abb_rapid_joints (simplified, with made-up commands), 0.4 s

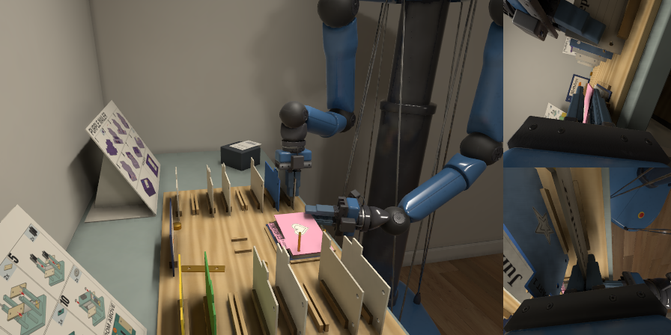R joints 10 -22 131 6 -104 -49, 310 -232 65, 10 9 -99, -66 75 0, 7. L joints -38 -6 71 132 -38 -40, 382 -154 46, 41 -91 4, -10 -9 -99, 16. Torso joints 707. Base. Camera 1171 103 489, -82 -45 -36, -49 87 1
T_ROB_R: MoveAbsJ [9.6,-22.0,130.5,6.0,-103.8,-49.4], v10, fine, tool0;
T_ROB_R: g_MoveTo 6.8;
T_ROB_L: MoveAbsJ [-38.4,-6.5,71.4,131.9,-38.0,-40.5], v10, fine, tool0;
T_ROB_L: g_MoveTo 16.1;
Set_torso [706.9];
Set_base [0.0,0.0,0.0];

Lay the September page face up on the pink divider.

T_ROB_R: g_MoveTo 0.4;
T_ROB_L: MoveAbsJ [-41.3,-7.0,71.9,135.5,-36.2,-43.5], v40, fine, tool0;
Set_base [0.0,0.2,0.0];
